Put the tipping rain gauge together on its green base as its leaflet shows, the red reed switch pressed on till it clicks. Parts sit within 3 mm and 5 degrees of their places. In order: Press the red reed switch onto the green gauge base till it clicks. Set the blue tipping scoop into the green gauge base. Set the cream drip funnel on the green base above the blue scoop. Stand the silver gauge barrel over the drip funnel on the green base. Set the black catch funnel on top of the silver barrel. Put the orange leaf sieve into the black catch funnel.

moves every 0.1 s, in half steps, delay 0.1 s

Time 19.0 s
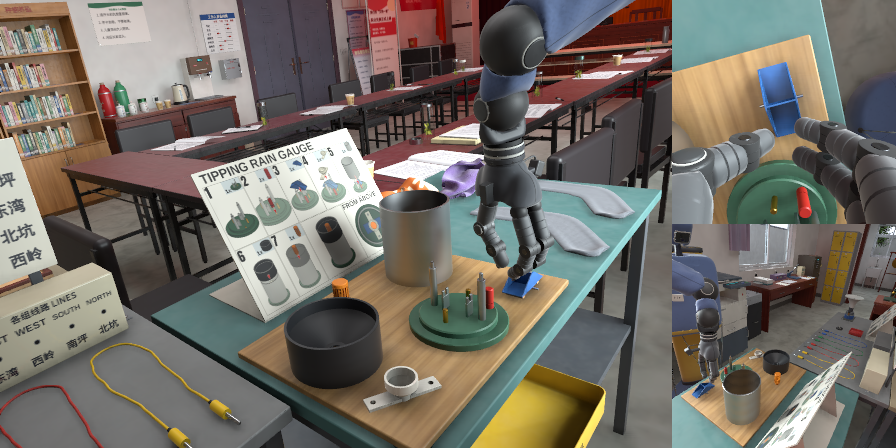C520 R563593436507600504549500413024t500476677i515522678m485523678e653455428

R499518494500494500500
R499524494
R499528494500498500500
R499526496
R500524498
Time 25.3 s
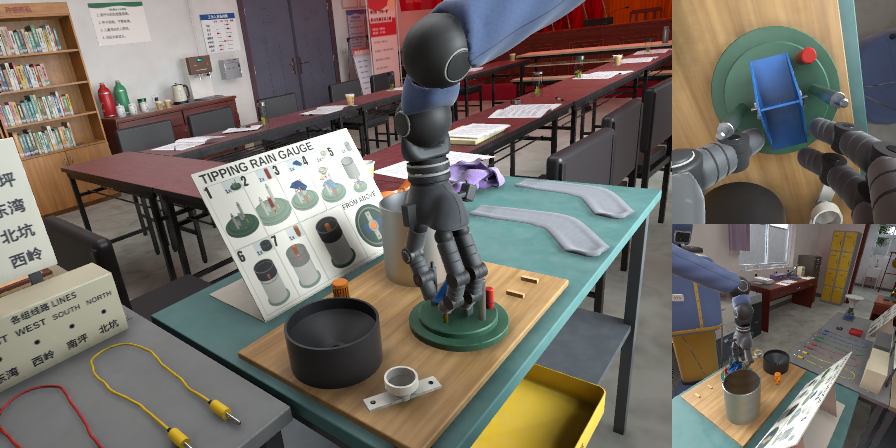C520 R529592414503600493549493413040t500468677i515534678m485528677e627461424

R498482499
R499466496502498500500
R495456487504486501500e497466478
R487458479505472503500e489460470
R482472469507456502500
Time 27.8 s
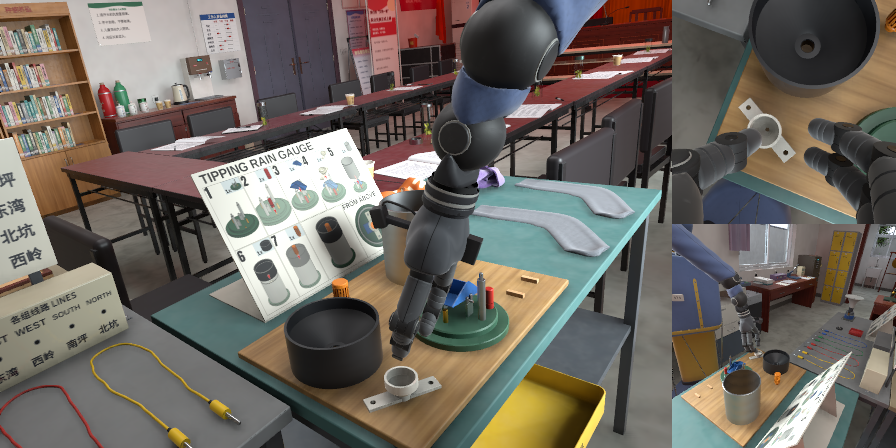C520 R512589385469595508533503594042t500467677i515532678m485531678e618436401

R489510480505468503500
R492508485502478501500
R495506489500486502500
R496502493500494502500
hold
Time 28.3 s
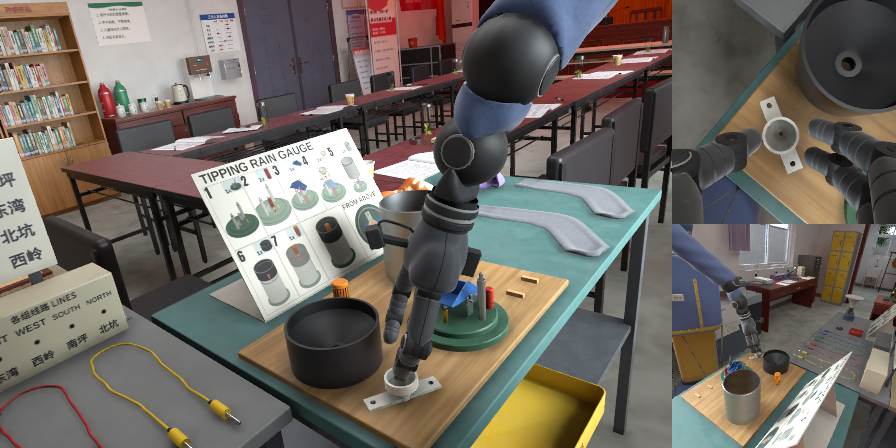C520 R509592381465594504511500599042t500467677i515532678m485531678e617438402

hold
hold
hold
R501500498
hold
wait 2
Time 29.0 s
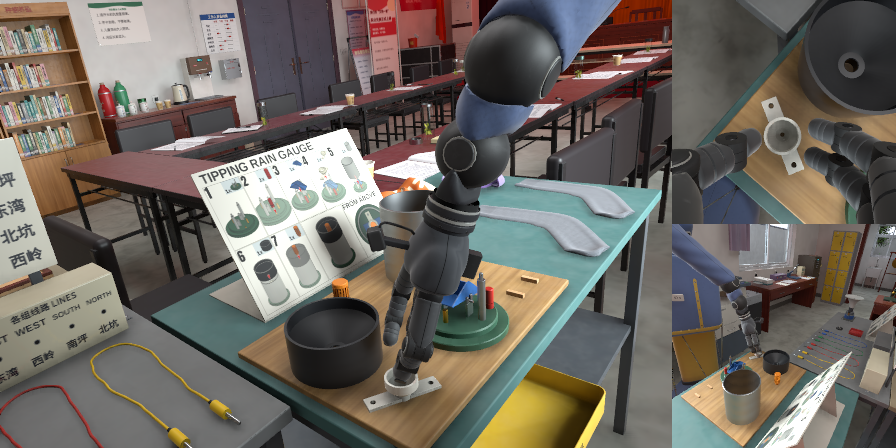C520 R510592381465594504511500599042t500467677i515532678m485531678e617438403

R497506497t500492500i500507500m500508500
R497516495
R496526493m500507500e480516503
R497530495i500503500
R497530497
R497526497
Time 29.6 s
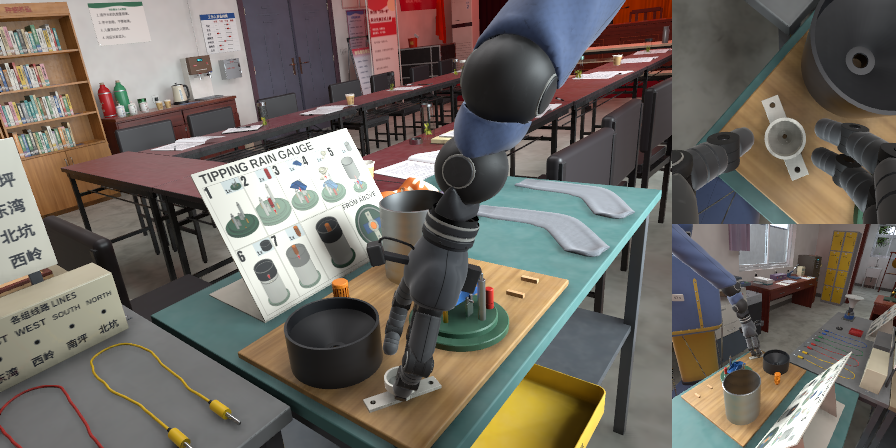C520 R509598381465594504511500599057t500459677i515539678m485539678e613442403

R500520498
R500512498
R500504498
hold
hold
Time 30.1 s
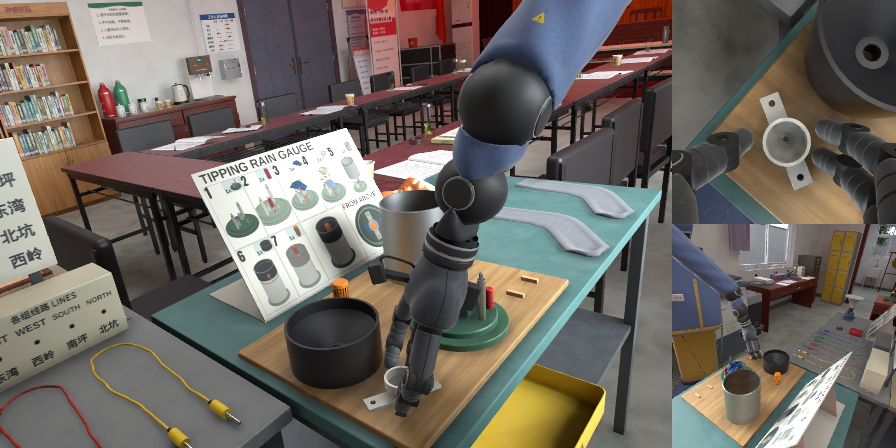C520 R509602381465594504511500599057t500459677i515539678m485539678e611444405

Rt500509500i500492500m500492500
Rt500512500i500488500m500488500
Rt500512500i500488500m500488500
Rt500511500i500488500m500488500
Rt500504498i500498499m500498499
Rt500509497i500495498m500496498
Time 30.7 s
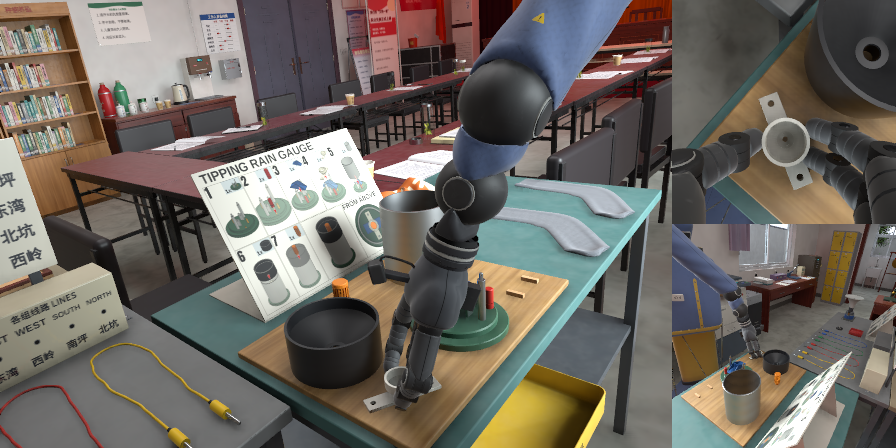C520 R509602381465594504511500599036t500470678i515529679m485528679e611444404

Rt500514494i500491496m500492496
Rt500514495i500489497m500491497
Rt500515495i500488497m500489497
Rt500514496
hold
hold
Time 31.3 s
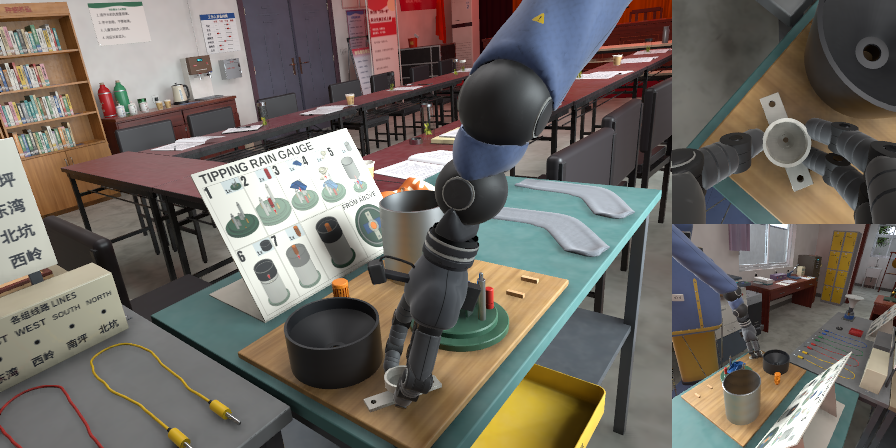C520 R509602381465594504511500599034t500472676i515529678m485528677e611444405

R500482498500502500500
R502460500500506500500
R505432503502516500500e525458477
R508412508502526500500e535442467
R518398524502540500500e545436463
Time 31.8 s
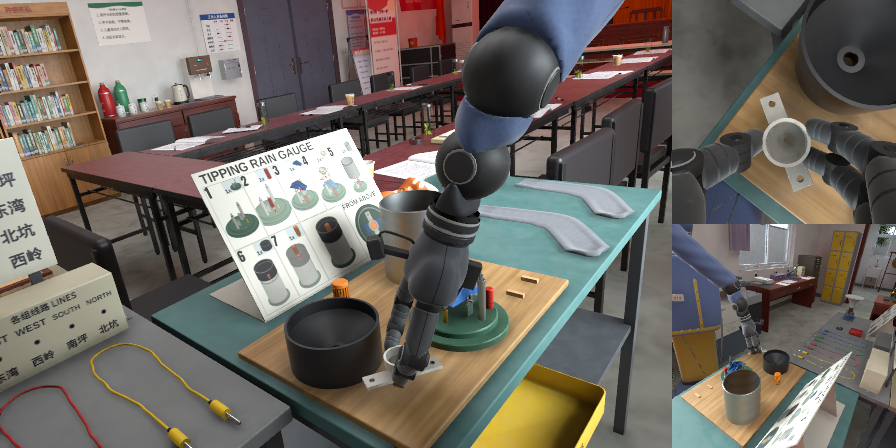C520 R510589382466594508522500598034t500472676i515529678m485528677e616436400

R531396544502552500500e555436464
R546412565502560500500e556448474
R558436579502564500500e550462484
R565464591502564500500e538478495
R568486597502562500500e528492506
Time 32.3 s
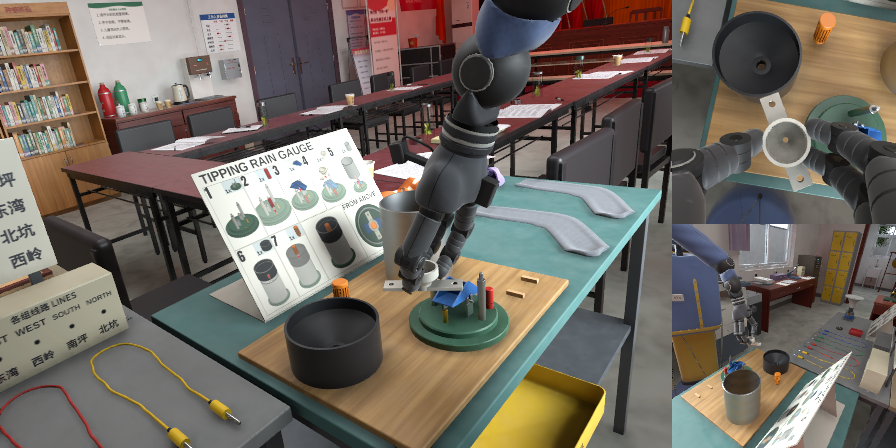C520 R523570400474593525569500573034t500472676i515529678m485528677e631423394

R563504592504554499500e520504514
R556514581504546499500e510512518
R546518563502534500500e507514519
R536518549501524498500
R524518533501514498500
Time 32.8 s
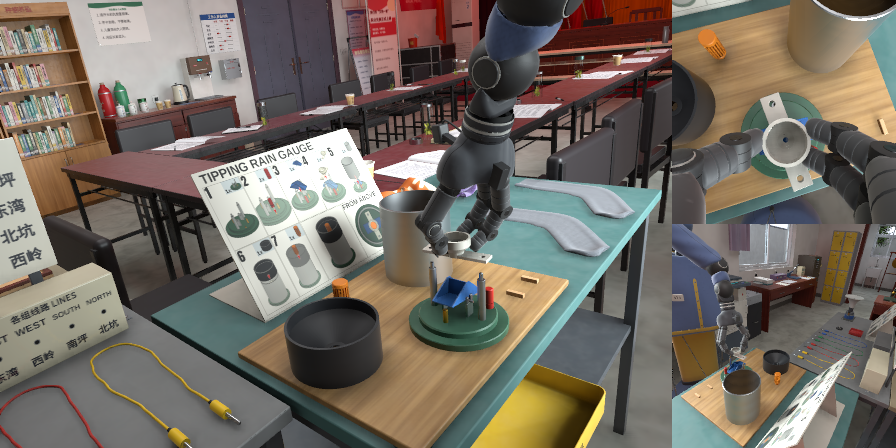C520 R538573420485593533591500542034t500472676i515529678m485528677e635425398

R513512520502508500500
R506506507
hold
hold
hold
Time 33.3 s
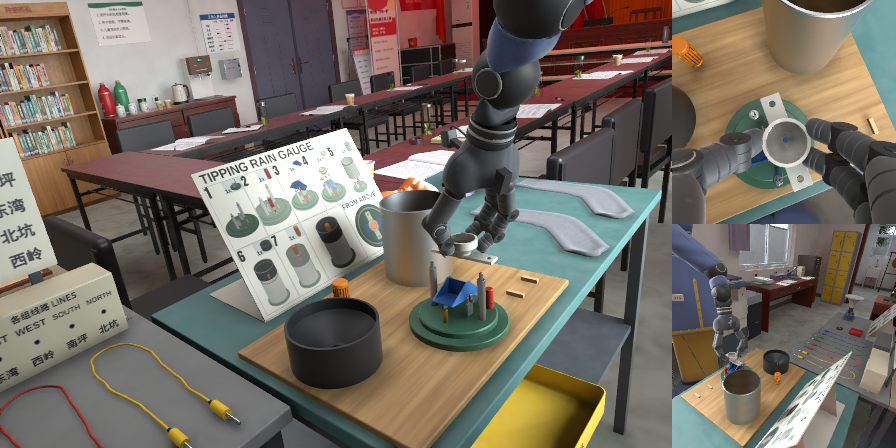C520 R540575423486593534592499539034t500472676i515529678m485528677e636426400

R494498491
R486500485
R480502478500498500500
R480504478
R488504482
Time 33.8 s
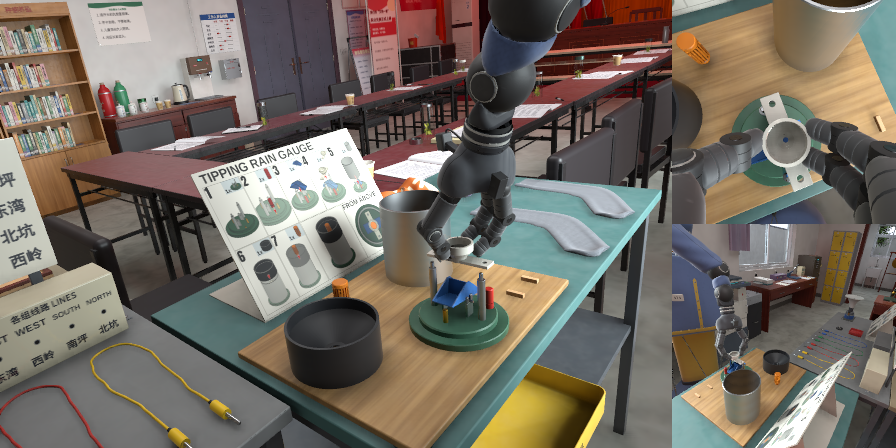C520 R536576420486593534592499540034t500472676i515529678m485528677e632427399

R493502489499500502500
R497500495
hold
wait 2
R497500497
hold
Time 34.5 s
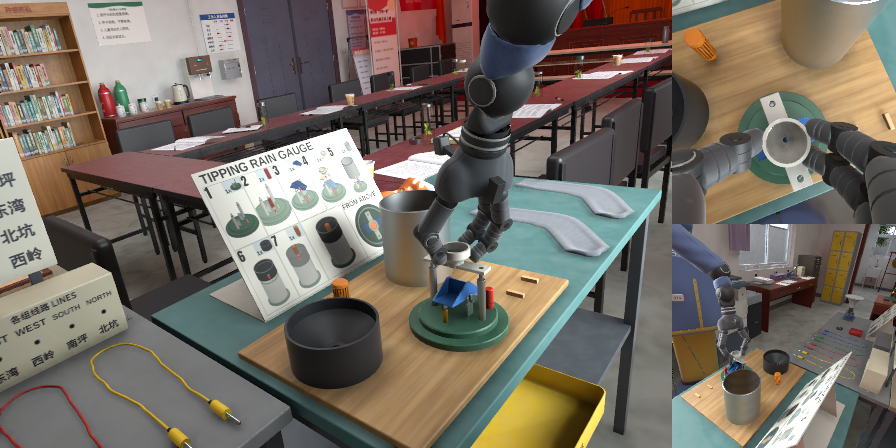C520 R536576419485593533592500540034t500472676i515529678m485528677e632427400

R500504498
R500506498
R500508498
R500508498
R499508496
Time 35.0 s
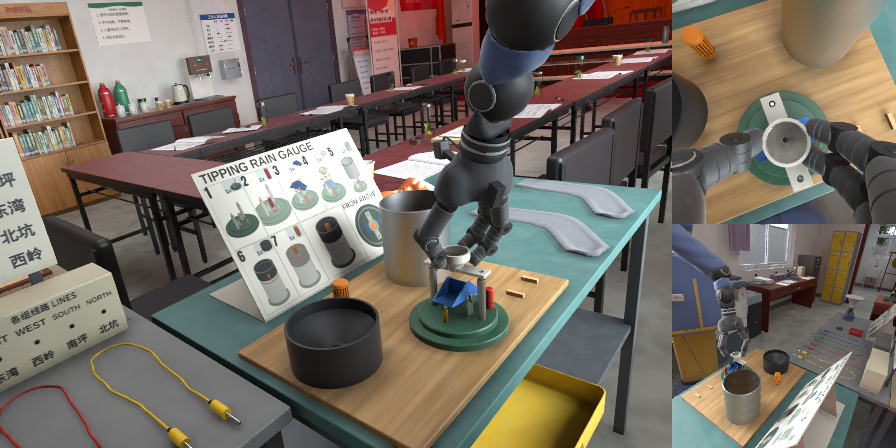C520 R536578419485593533592501540034t500472676i515529678m485527677e631429401

R499508496
R499508496
R498508499
Rm500491498
R500496498
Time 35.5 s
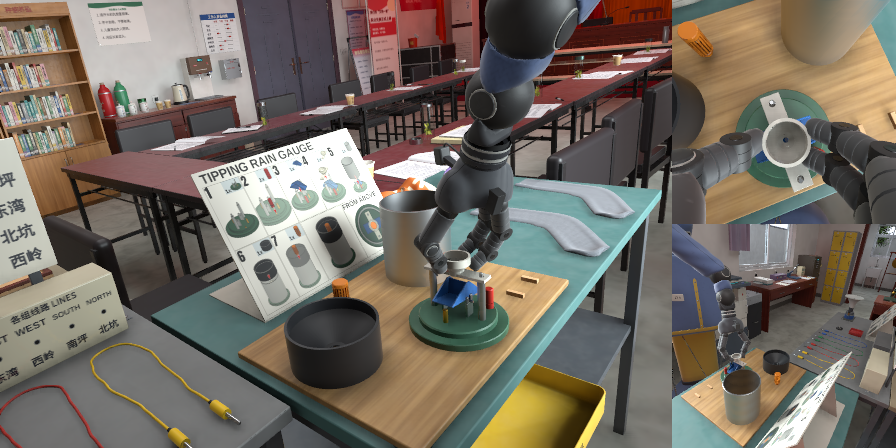C520 R536580419485593534592501540034t500472676i515529678m485527677e630430401

R500496498
hold
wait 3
R499500496t500508498i500493498m500495499
Rt500501500i500499500m500499500
Rt500499500i500501500m500501500
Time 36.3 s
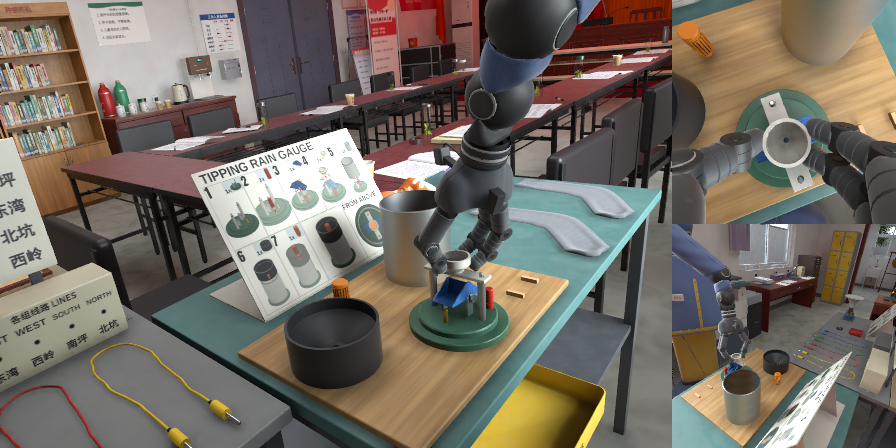C520 R536580418485593533592501540035t500471676i515530678m485528678e631430401

Rt500497500i500503500m500503500
Rt500497500i500504500m500504500
Rt500492500i500507500m500507500
Ri500506500m500507500
Ri500504500
hold
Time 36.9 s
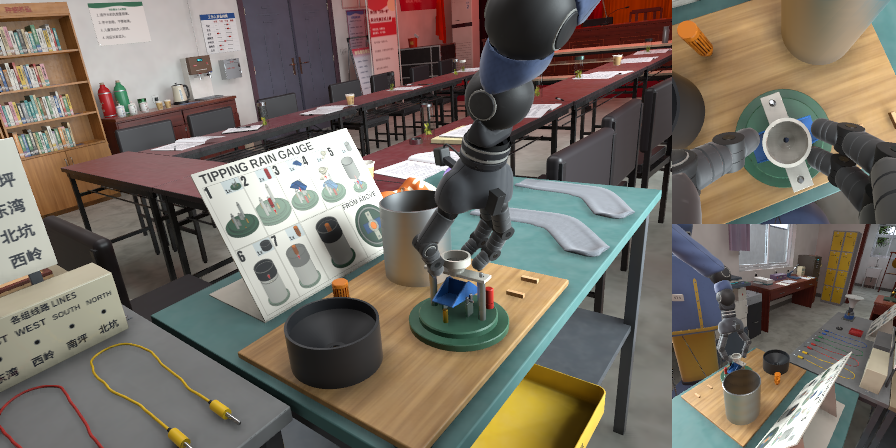C520 R536580418485593533592501540051t500463677i515537678m485536678e630430401

R498496499t500496500i500503500m500504500
R498486499t500488500i500512500m500512500
R498472500t500480500i500520500m500520500
R497454515500496500500t500475500i500525500m500525500
R494446534500492500500t500476500i500527500m500527500
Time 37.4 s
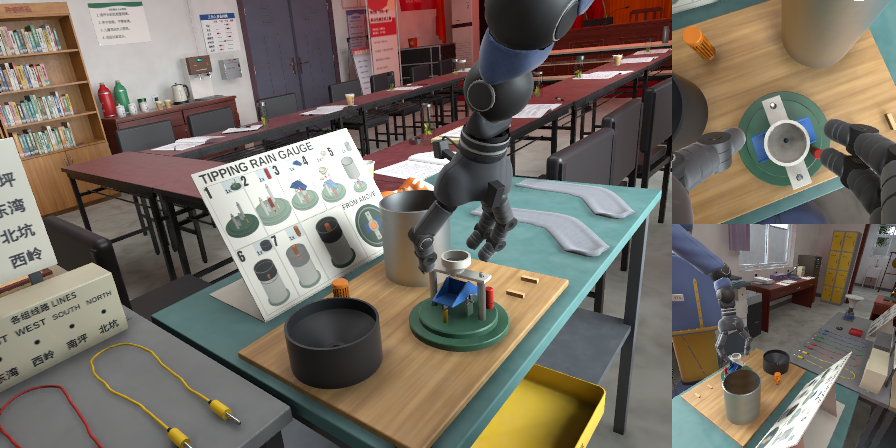C520 R535575420485593533591500541090t500443677i515555678m485555678e633427400

R490448560500488500500t500473500i500522500m500527500e536490504
R489458581502486500500t500472500i500522501m500521501
R487464592502482500500t500481500
R485470594502480501500t500492500i500510500m500510500
R485476594502480501500t500498499i500506499m500506499e523518525
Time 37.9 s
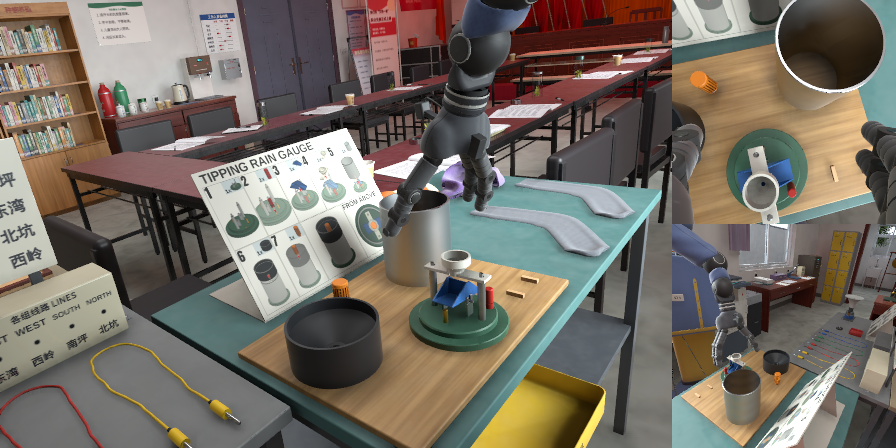C520 R532565441480593531584500554152t500409677i515586679m485586679e642427403

R485482594502480501500
R486488586502484501500e521542546
R488492577502488501500e520548551
R493500563502490501500
R493502547502492501500
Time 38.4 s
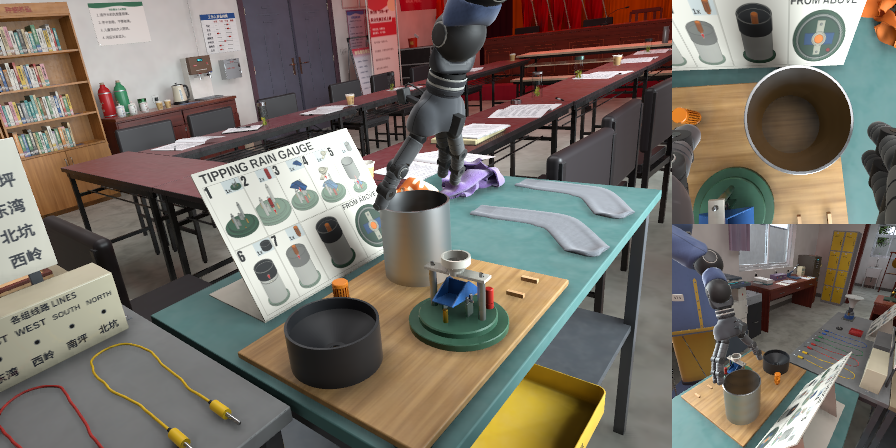C520 R530562464475593529576500565152t500408676i515590678m485590678e647435412

R492502529
R494502516
R498502507
hold
R500498498
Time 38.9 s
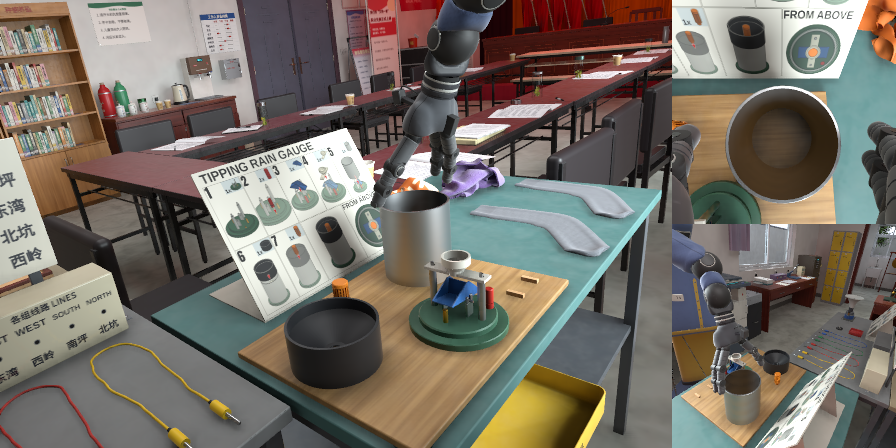C520 R529563469474592529575500566152t500408676i515590678m485590678e646437414

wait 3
R497498497
hold
R497496497
hold
hold
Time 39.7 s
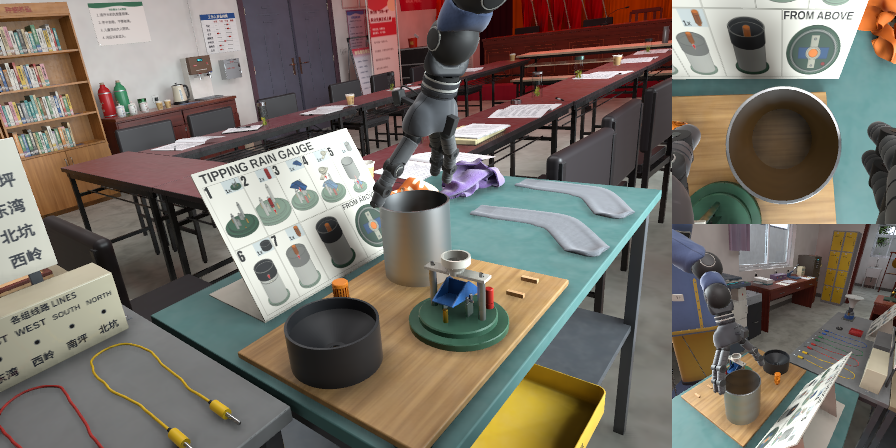C520 R528563469474592529575500566152t500408676i515590678m485590678e646437414

hold
R501506498t500506500i500495500m500495500e503516514
R501514498500498500500e510528524
R501524498t500505500m500495500e512540534
R501528498t500504500i500496500m500496500e507536529
R499530496t500504500i500496500m500496500
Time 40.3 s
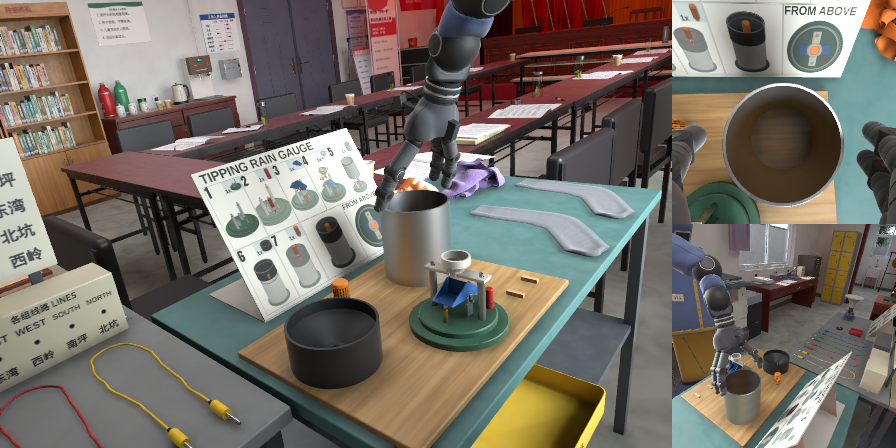C520 R529567469474592529574500567148t500414677i515585678m485584678e648443419

R499524496i500496500m500496500
R499518496t500503500i500496500m500496500
R499510496t500503500i500497500m500496500
R500504498t500503500i500497500m500496500
Rt500503500i500497500m500496500
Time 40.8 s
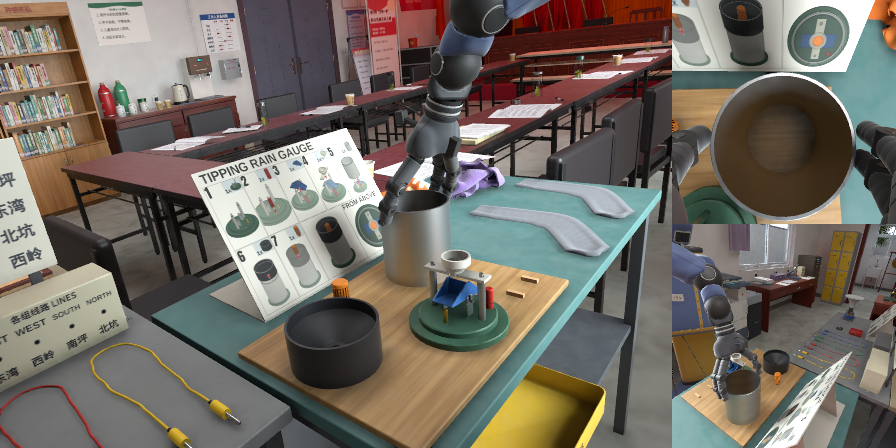C520 R529573468474592529574500567135t500420677i515578679m485577679e647446421

Rt500503500i500497500m500496500
Rt500503500i500497500m500496500
Rt500503500i500497500m500496500
Rt500498500i500497500m500501500
Ri500497499
Ri500497499
Rt500506501i500499500m500497500
Rt500517502i500491502m500489501
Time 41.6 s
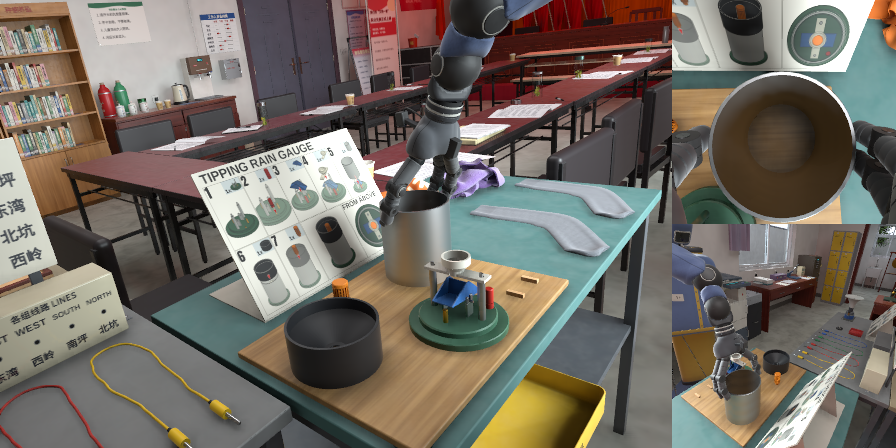C520 R529573469474592529574500567129t500422677i515572678m485574678e647446421

Rt500527502i500483503m500481502
R499494496t500528501i500479502m500479502
R499484496t500528501i500478502m500478502
R499466496i500478501
R499440494
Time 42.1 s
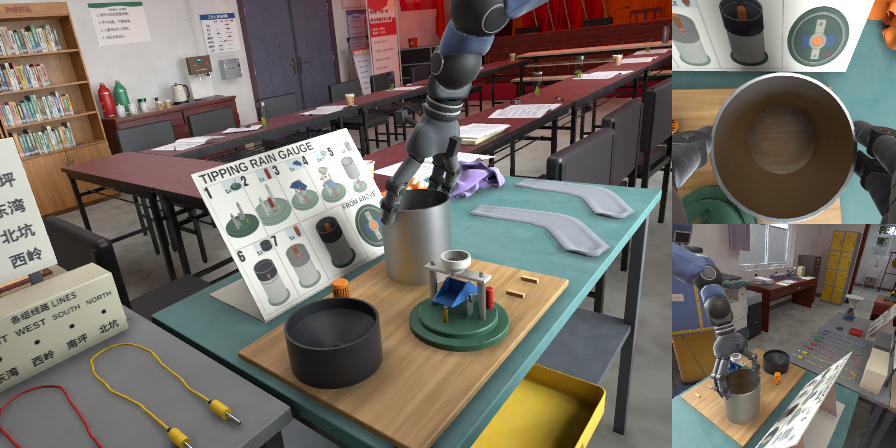C520 R529570468474592529574500567123t500426677i515572679m485572678e648444420

R499420488500498500500m500477501
R501404477500496500500
R504400466500494500500e522450464
R506404449500494500500
R508414432500494500500
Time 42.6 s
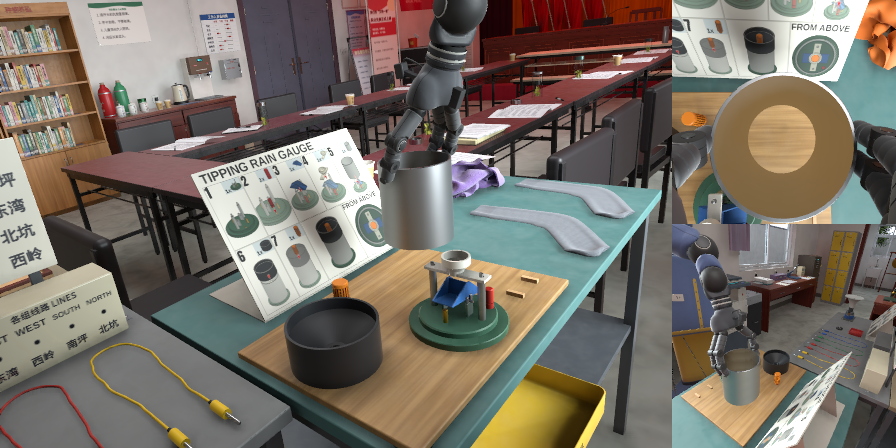C520 R530547461472592528572500570123t500426677i515571678m485572678e654432411

R509430418500494498500
R513446408500494498500
R513464400498494499500e526468469
R514476396498494500500e523474474
R512492403e516482480
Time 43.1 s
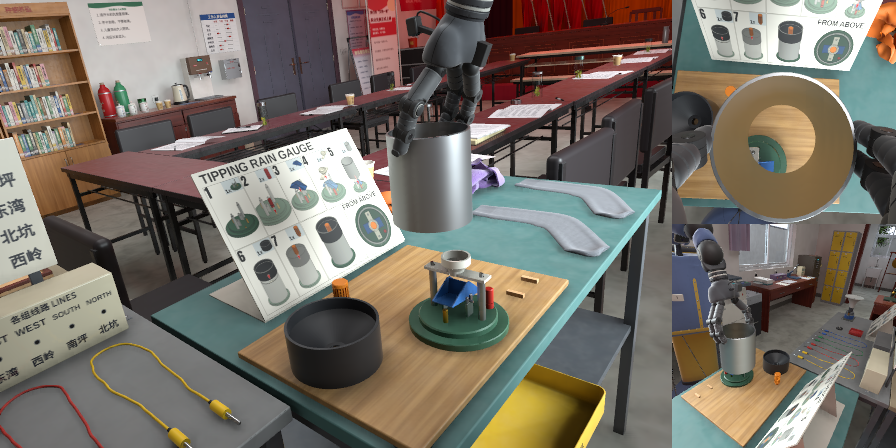C520 R534535437471592527568500573123t500426677i515571678m485572678e662421401

R510500411500496498500e509488487
R507510428500496498500e502494493
R505510443e501496498
R505510462e500500502
R502506475e501504504
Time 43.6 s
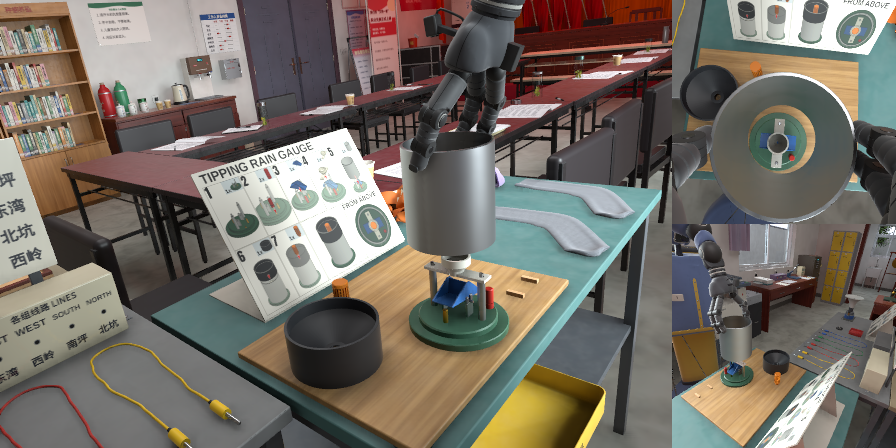C520 R536537420471592527566500575123t500426677i515571678m485572678e663419398

R501502487498498500500e501504504
hold
hold
hold
R499504496
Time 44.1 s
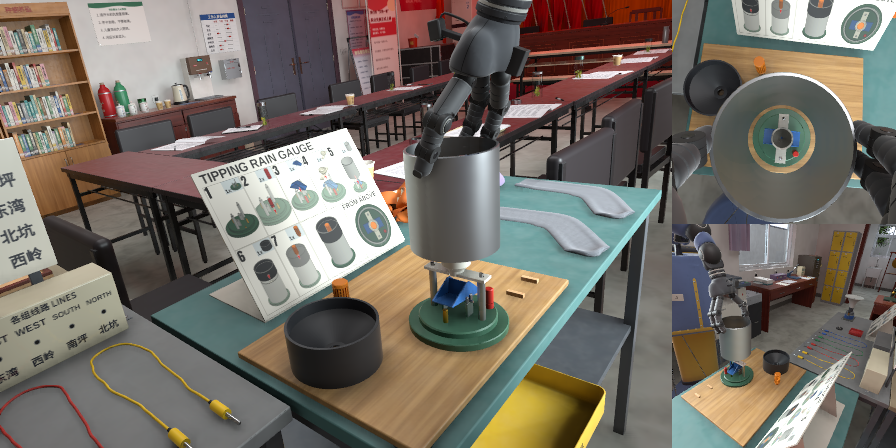C520 R536538419470592526566500575123t500426677i515571678m485572678e663419398

R499516494
R499536496
R497552497502500500500
R497568497
R499576496e470534530
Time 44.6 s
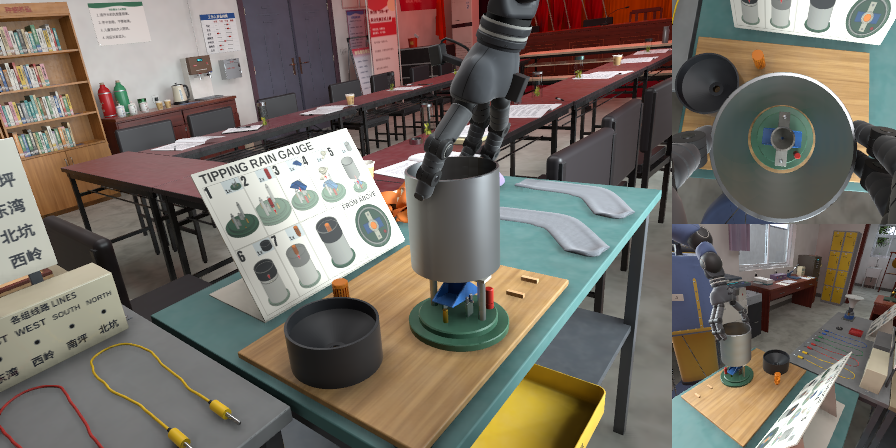C520 R536550419471592526566500575123t500426677i515571678m485572678e659423403

R501572498e474532529
R501562498e478532528
R501548496e481528525
R499538496e484524518
R499524496
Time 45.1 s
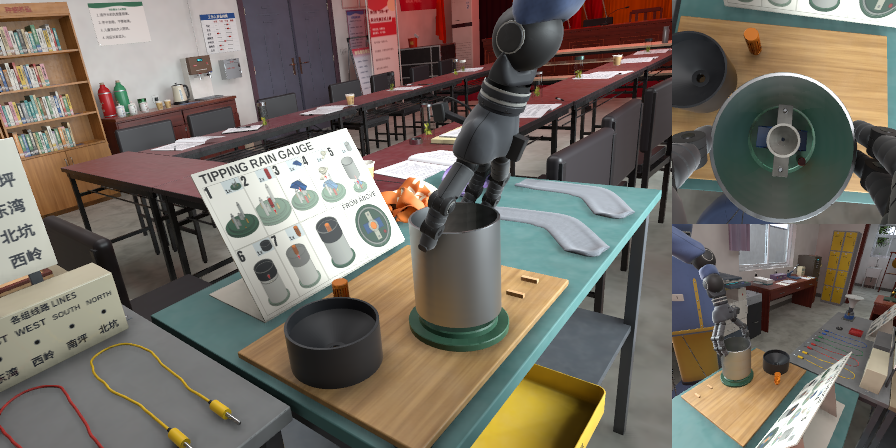C520 R536566419471592526566500575123t500426677i515571678m485572678e653430409

R499518496
R500512498
R500512498
hold
hold
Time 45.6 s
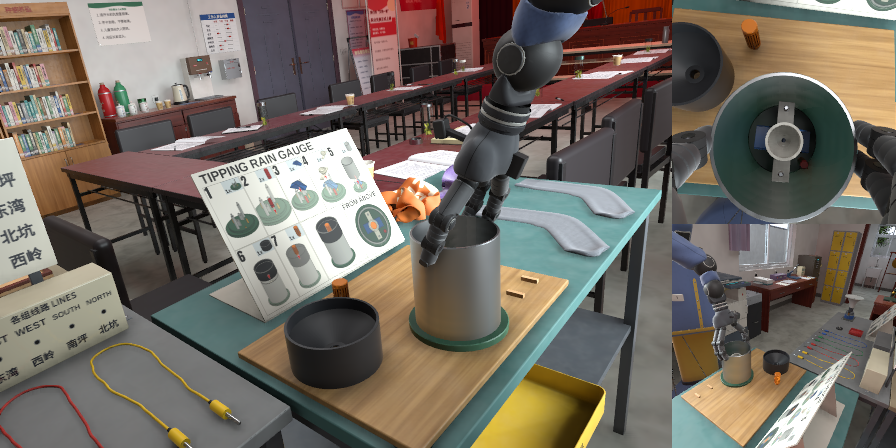C520 R536570419470592526566500575123t500426677i515572678m485572678e652432411

hold
R499502496t500514501i500489501m500488501
Rt500501500i500500501m500500501
R500500498t500498500i500501500m500501500
Rt500497500i500502500m500502500
Rt500497500i500503500m500503500
Rt500495500i500508500m500508500
Rt500486500i500516500m500515500
R497498497t500490501i500513500
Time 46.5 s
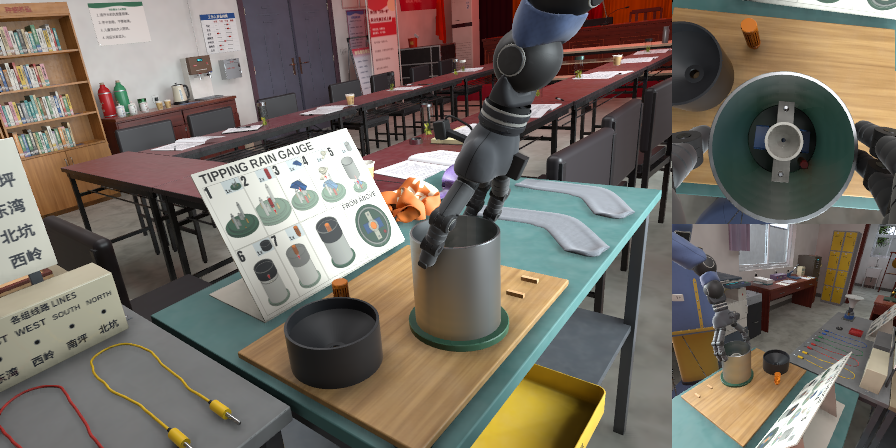C520 R536570419470592526566500575138t500419677i515580678m485580678e652433411

hold
Rt500497500
hold
R500488498
R500474498
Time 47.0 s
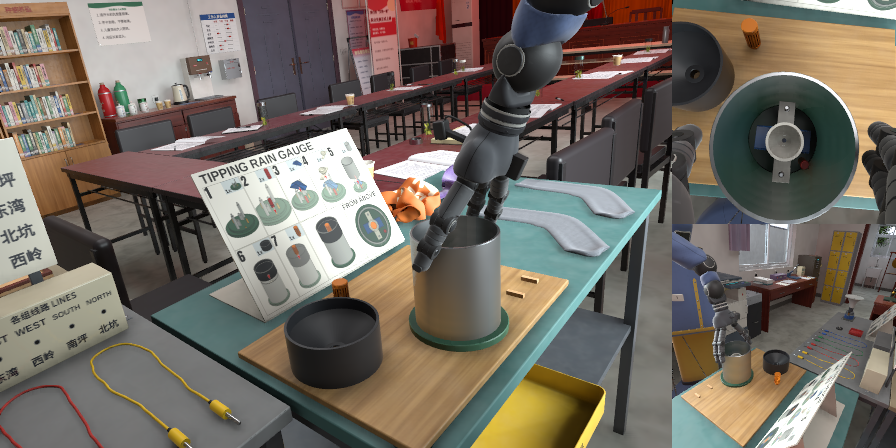C520 R536570419470592526566500575152t500408677i515590678m485590678e652432411

R488454495500498500500
R471438489500496500500e496476476
R442436481500494498500e470476470
R415446473500492498500e444486472
R396466469500490500500e425500479
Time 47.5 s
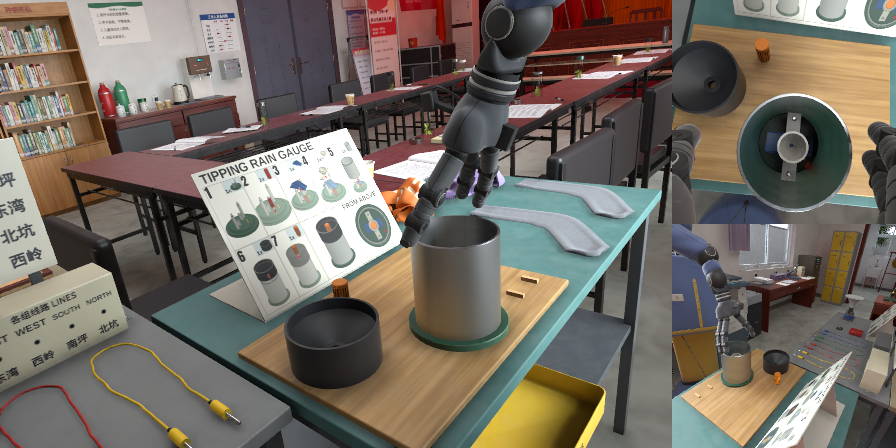C520 R528557417470592525563500578152t500408677i515590678m485590678e647427404

R390486469500488500500e416510483
R394508468500488500500e409522491
R397526467500488502500e408532495
R407550471500488502500e410544503
R418572476500488502500e416556510
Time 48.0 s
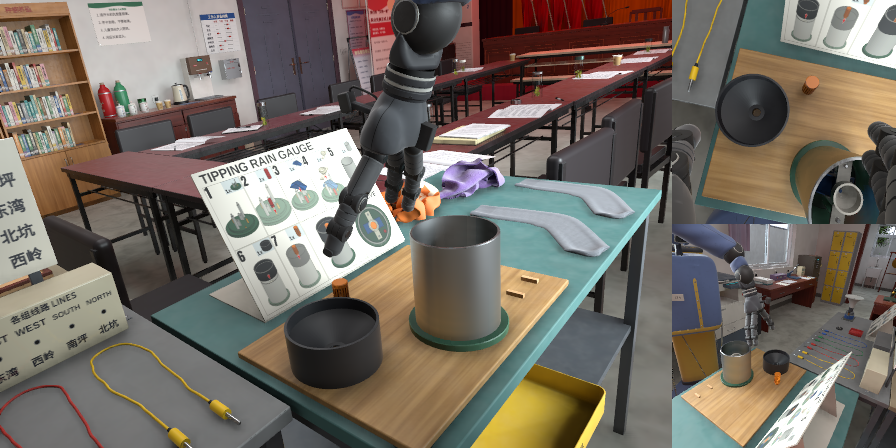C520 R500558409468592521555500584152t500408677i515590678m485590678e623432400

R438582482500490502500e430560515
R459584485500490502500e445558519
R479576491e462550521
R490564494500496502500
R497546497500496502500
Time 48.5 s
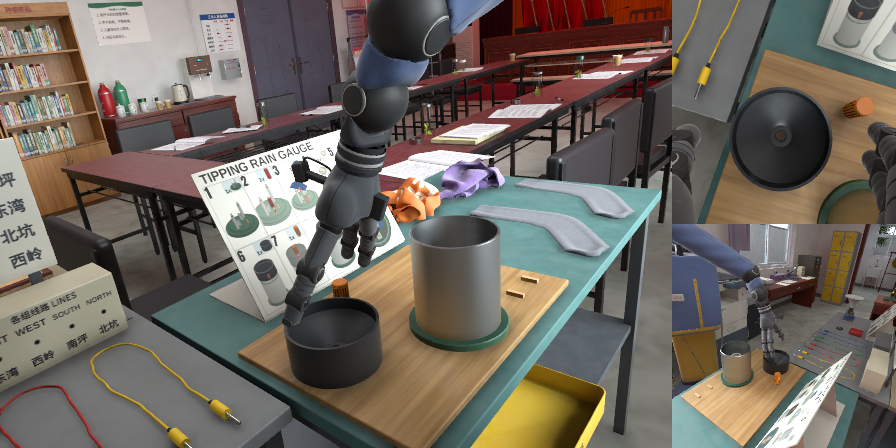C520 R487579405467593518548500588152t500408677i515590678m485590678e608445404

R500530498
R502516500
hold
R501498498
hold
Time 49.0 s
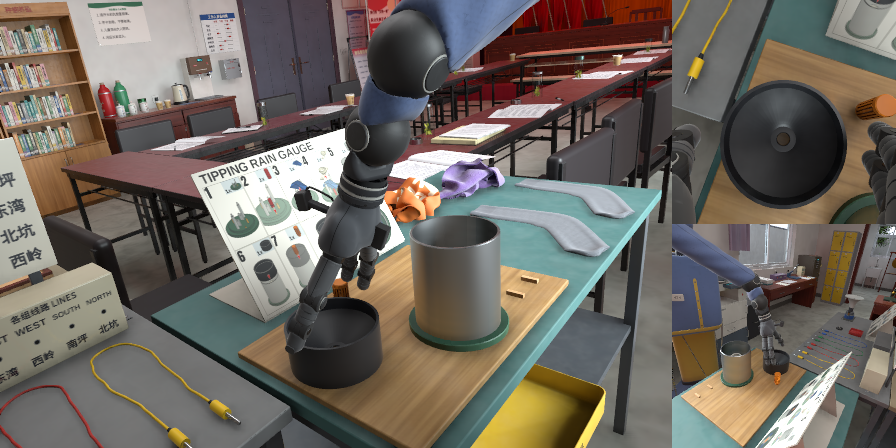C520 R487585405466592518547500588152t500408677i515590678m485590678e607448405

hold
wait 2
R502498500
hold
hold
R500500498t500501500i500499500m500499500
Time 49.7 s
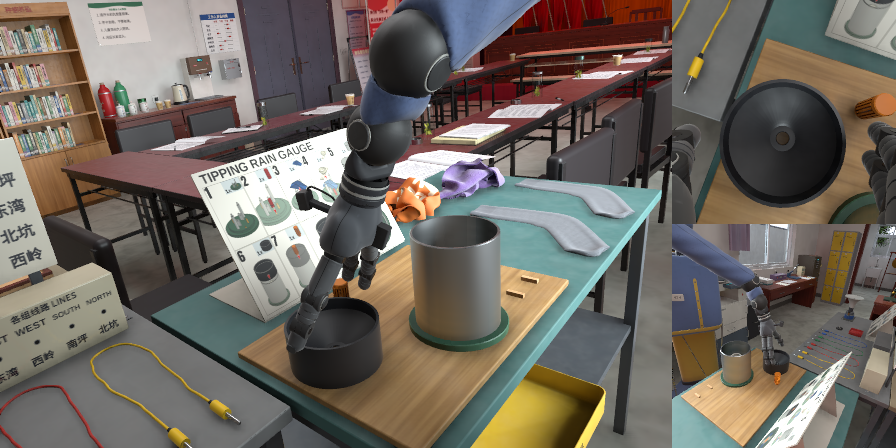C520 R487585405466592518547500588152t500408677i515590678m485590678e608448405

R500504500t500505500i500495500m500495500
R500512500m500495500
R502520500t500504500i500496500m500495500
R502526500t500504500i500496500m500496500
R502528500i500496500m500496500
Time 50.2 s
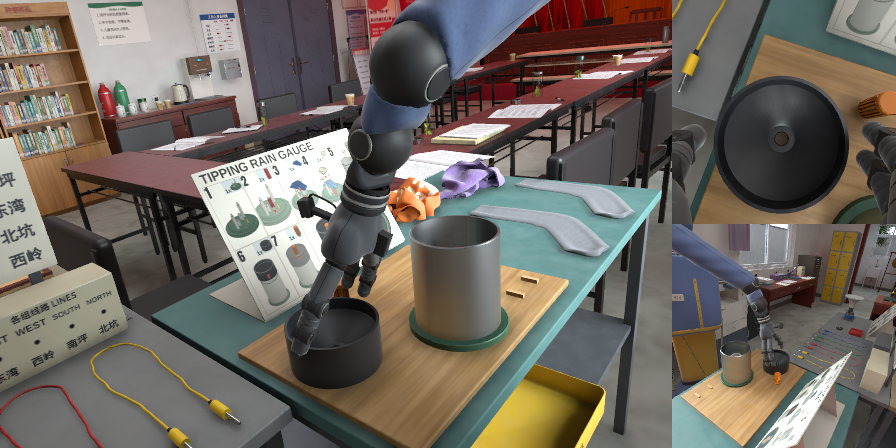C520 R487590406466592518547500588147t500414677i515584679m485583678e606451407

R500524498t500503500i500496500m500496500
R500516498t500503500i500497500m500496500
R501510498t500498500i500497500m500496500
R501504498i500497500m500496500
Ri500497499m500496499
